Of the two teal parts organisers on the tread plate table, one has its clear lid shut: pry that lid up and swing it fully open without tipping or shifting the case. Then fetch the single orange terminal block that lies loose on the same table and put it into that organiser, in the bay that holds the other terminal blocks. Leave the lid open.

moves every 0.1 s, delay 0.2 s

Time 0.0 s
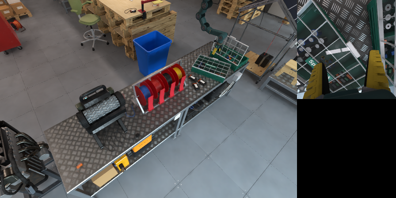C552 R729821697500600500580500561092e693765762

hold
B500496500
B500487500
B500475500
B500462499
B500451499
B500443499
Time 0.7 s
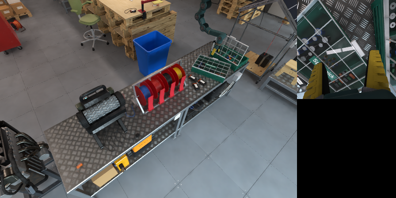C552 R722821691500600500580500561092e685765756

B500438500
B500435500
B500435499
B500438499
B500443499
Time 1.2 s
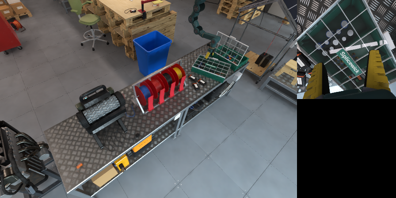C552 R695821671500600500580500560092e659765736

B500451500
B500461500
B500473500
B500485500
hold
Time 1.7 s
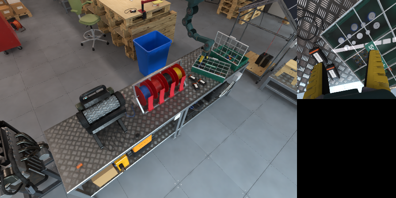C552 R676821657500600500580500560092e642765723

hold
hold
hold
hold
R505500505499495498460
R510500510497490496460
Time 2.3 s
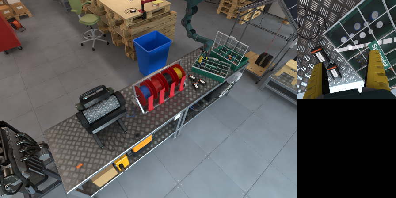C552 R675821656500600500580500560092e639765721

R513501515496486495460
R515501517496484494460
R517501518495483494466
R517501518494482494500
R517501518494482494500
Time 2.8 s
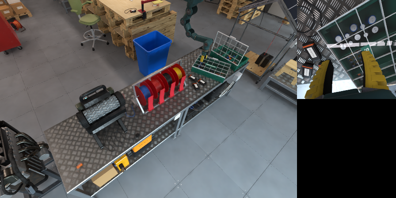C552 R681822662508600495565498576054e634766728

R516501518494483495500
R517500518493483495500
R517500518492483495500
R516501518492483495500
R516501518492483495500
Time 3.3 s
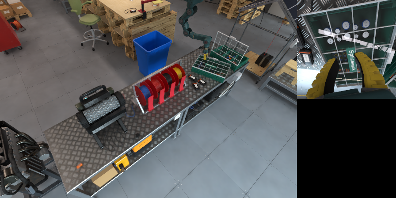C552 R689822671519597488540504592041e628767734

R517501518492483495500
R517501518491484496500
R517500518490484496500
R517500519490484496500
R516501518490484497500
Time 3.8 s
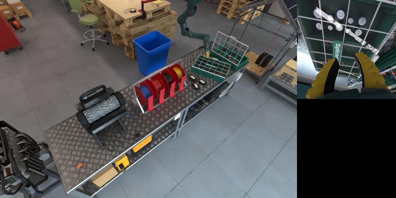C552 R699822680531593480511517598041e621767737

R516501518490484497500
R517500518489485497500
R517500518488485497500
R517500518488485498500
R516501518488485498500
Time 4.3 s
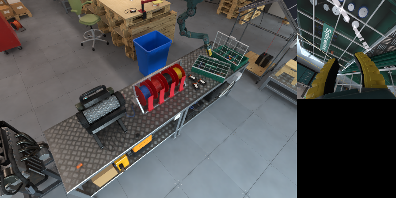C552 R709822691544586473481538591041e615768736

R517500518488485498500
R516501518487486498500
R517501518487486498500
R516503517487486499500
R515506515486487499500
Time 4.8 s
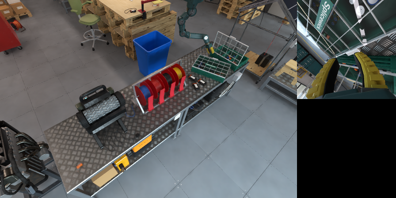C552 R718822700554577466461558571041e614769734

R512510513486488499500
R508515509486488499500
R506518506487489499500
R503517503491492500500
R501513501494495500500
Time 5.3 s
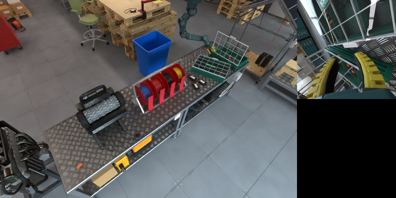C552 R724827707562569462448572546041e616771733

R500507500
R499503500499499500500
hold
hold
R505512497
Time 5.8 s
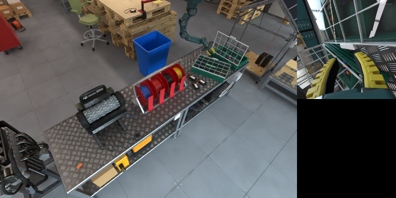C552 R725833708565564460445576533041e617773733

R512525493500500499500
R516531490
R516530490
R514524491
R513515493
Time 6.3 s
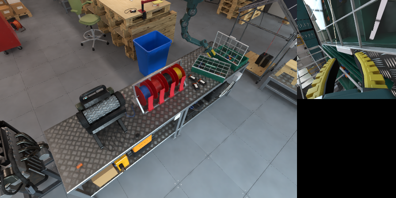C552 R729841705566564460445577533041e623775734

R509508495
R506502497
R502494498502500499500
R499484499504500498500
R497472499507500496500
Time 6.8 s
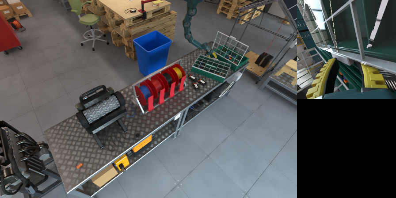C552 R735848701566564460446577534041e632777734

R498460497511500493500
R498452493514500492500
R496448490515500491500
R495446486516500490500
R493448483516501490500
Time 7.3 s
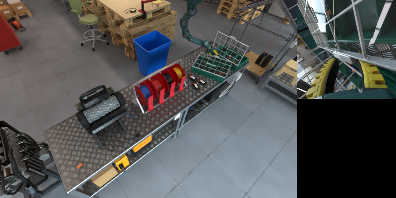C552 R733833700572563471453575546042e624772734

R491449480516501490500
R490450477516500490500
R488452474515500490500
R487454471515500490500
R485456468515500490500
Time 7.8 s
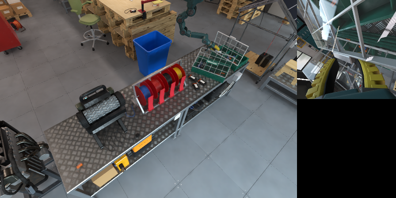C552 R727804691583554491467563570042e617764739

R483458465515500490500
R482462462516500490500
R481465460516501490500
R479468458516501490500
R478472457516500490500
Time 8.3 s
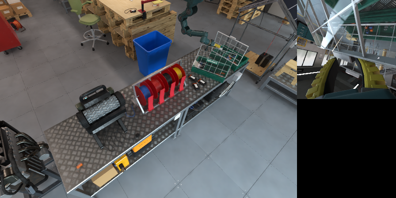C552 R719784677591541504476548585042e624764738

R477476455516500490500
R475479453516501491500
R474483452516501491500
R474487452517501491500
R474491452517500490500
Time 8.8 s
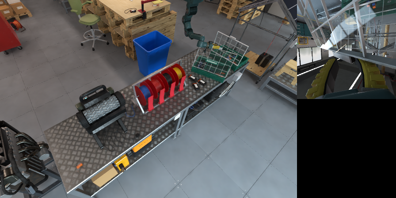C552 R704769653597518513483522596041e632763718

R473495452516500490500
R474499453516501492500
R477501458515501493500
R483502468511501494500
R489503479507501496500
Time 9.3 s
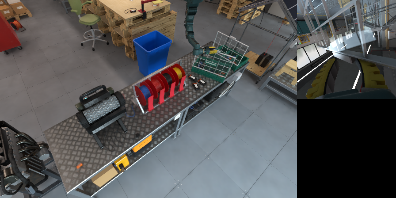C552 R690766630599496515485496599041e629758695

R495502489
hold
R500501498501500501500
hold
hold
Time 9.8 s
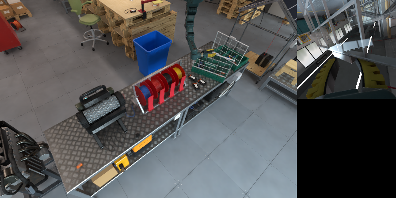C552 R686766622598490514485489598041e628755689

R498488498
R496474496500500501500
R495463496498500504500
R496459498496500508500
R498459499494500513500
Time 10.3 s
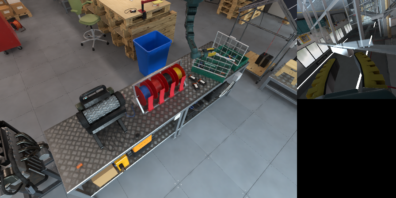C552 R685759621599491514485489598041e627753689

R500463499493500516500
R504470500492499517500
R507477501492499517500
R511486502492499517500
R515494502492498517500
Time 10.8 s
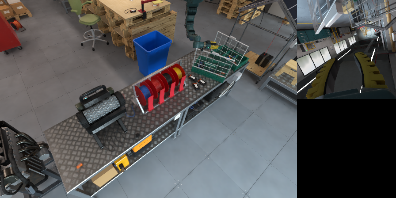C552 R685740621597519514486497599041e629746687

R519501502492497517500
R521506503492497517500
R521507504492498517500
R521507503492498517500
R521507503492497517500
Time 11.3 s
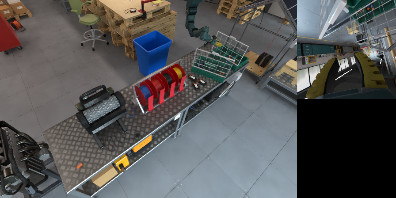C552 R694739622586550513482506598041e638740684

R521507503493496517500
R520508503493496518500
R520507503493496518500
R519507503494496516500
R517506502495497514500
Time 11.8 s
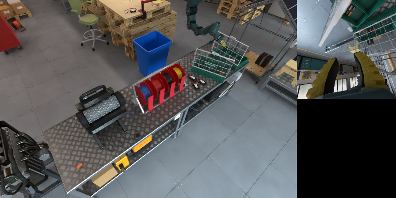C552 R705743623565575510472512595041e652734683

R513505502496497511500
R509502502497498508500
R504501501
hold
hold
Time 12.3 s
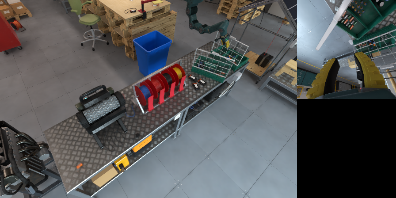C552 R712745625548588507465512593041e660730683

hold
hold
R500496500
R500489500e499485502
R500482500e499477502
R500476500e500475501
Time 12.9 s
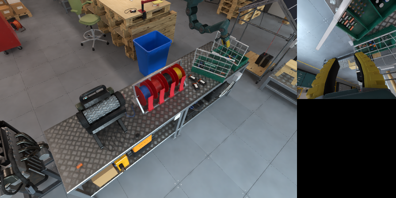C552 R712743625548588507465512593041e660728683

R500474500e501476499
R500475500e501476499
R500478500e500477500
R500478500e500477500
R500478500e500478500
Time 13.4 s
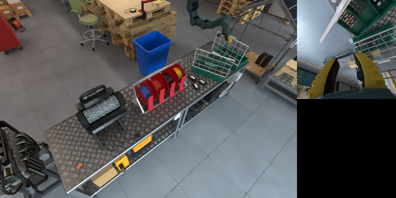C552 R712731625548588507465512593041e660717683

R500479500e500479500
R500480500e500480500
R500481500e500481500
R500482500e500481500
R500484500e500482501
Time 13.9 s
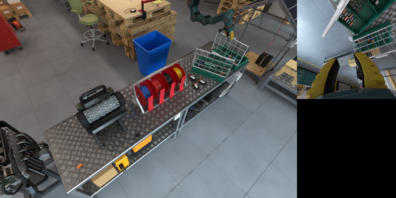C552 R712719625548588507465512593041e660703683

R500489500e500486501
hold
R500499500
hold
hold
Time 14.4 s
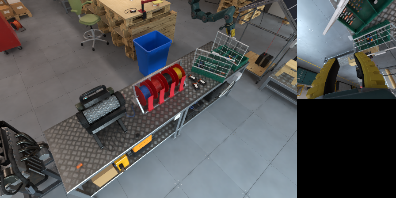C552 R712714625548588507465512593041e660698683

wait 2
B500497500
B500492500
B500486500
B500481500
B500475500
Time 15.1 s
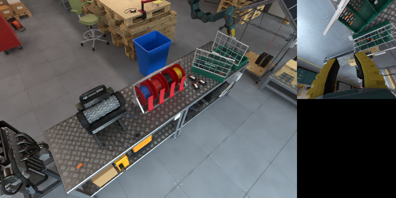C552 R711714623548588507465512593041e658698682

B500470500
B501465500
B501460500
B500456501
B499452501
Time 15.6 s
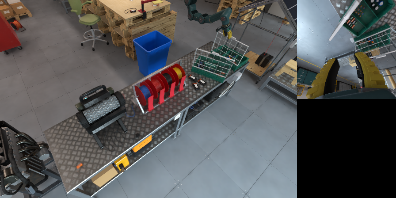C552 R700714615548588507465512593041e648698674

B500448500
B501444500
B500440500
B500437500
B500434500
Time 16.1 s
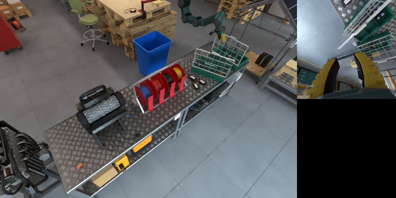C552 R677714597548588507465512593041e622698654

B500432501
B500429501
B500427500
B500426500
B500425500
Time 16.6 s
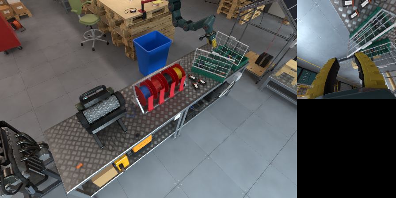C552 R648714576548588507465512593041e592698632

B500424501
B500424501
B500425500
B500425500
B500425500
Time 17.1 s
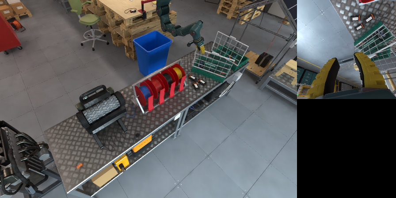C552 R616714551548588507465512593041e560698608

B500426501
B500428500
B500431500
B500433500
B500436501
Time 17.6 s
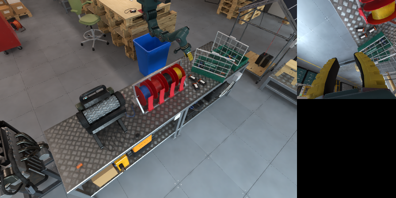C552 R588714530548588507465512593041e535698588

B499438501
B499442500
B500445500
B500450500
B500454500
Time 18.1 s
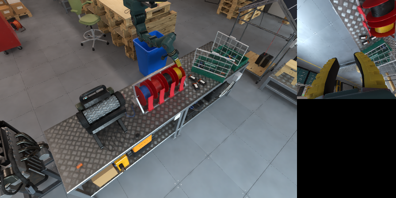C552 R560714510548588507464512593041e508698568

B500458500
B500462500
B500467501
B500473501
B500478500
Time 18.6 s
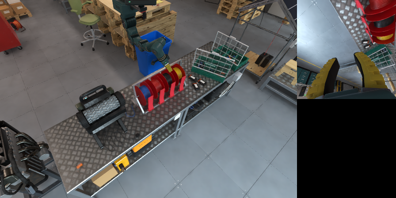C552 R541714495548588507464512593041e489698553

B500483500
B500489500
B500494500
B500497500
B500495500
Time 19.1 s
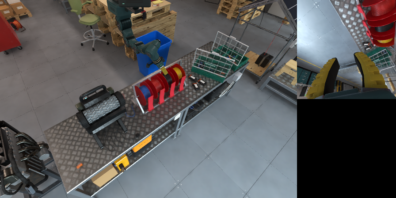C552 R533714488548588507464512593041e480698546

B500490500
B500484500
B500479500
B499474500
B499468500
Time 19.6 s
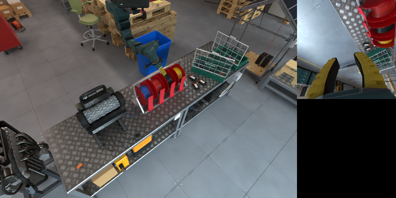C552 R530714486548588507464512593041e477698544

B500463501
B500459501
B500455500
B500450500
B500446501
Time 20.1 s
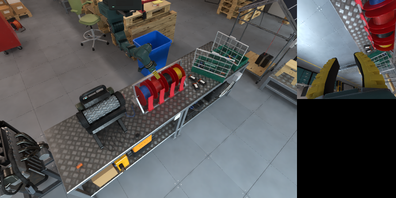C552 R514714474548588507464512593041e459698531

B499442501
B499439500
B500436500
B500434501
B499431501
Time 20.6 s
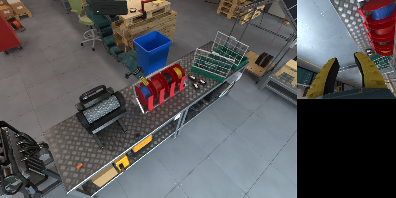C552 R490714456548588507464512593041e434698512

B499429501
B499427501
B499426501
B500425501
B500424501
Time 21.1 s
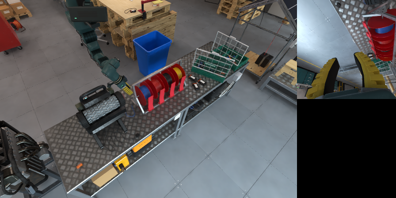C552 R460714433548588507464512592041e404698489

B499424500
B498424500
R500500500 B499425501
B499426501
B499428501
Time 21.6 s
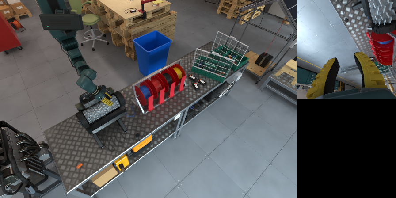C552 R428714409548588508464512592041e372698464

B499429501
B499431501
B499434500
B499437500
B499440501
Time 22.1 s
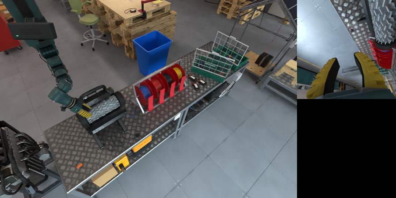C552 R398714386548588508463512592041e342698442

B499443501
B499447501
B499452500
B499456500
B499460500
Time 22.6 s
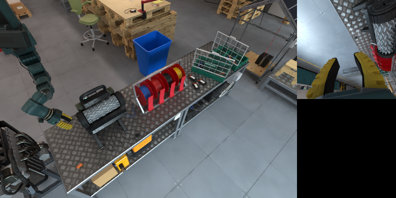C552 R374714368548588508463512592041e319698424

B499465501
B500470501
B500475500
B499481500
B499486500
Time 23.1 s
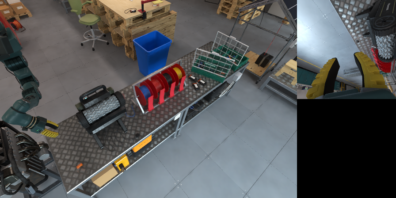C552 R360714357548588508463512592041e306698415

B500491500
hold
hold
hold
R500501500
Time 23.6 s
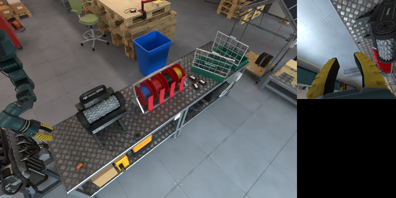C552 R354714353548588508463512592041e301698411

R500503500e500503500
R500507500e500507500
R500511500e500512500
R500515500e500516500
R500519500e500519500
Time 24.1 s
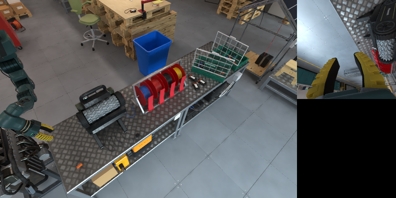C552 R355716353547588508463512592041e301701411

R500522500e500521500
R500525500e499523501
R500525500e499523501
R500522500e500521500
R500520500e500520500
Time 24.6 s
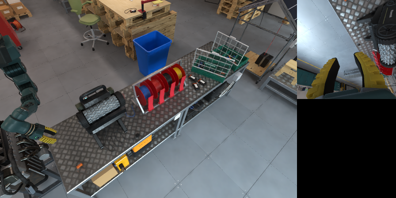C552 R354728353547588508463512592041e301712411

R500519500e500520500
R500520500e500521500
R500521500e500521500
R500521500e500520500
R500520500e500519500
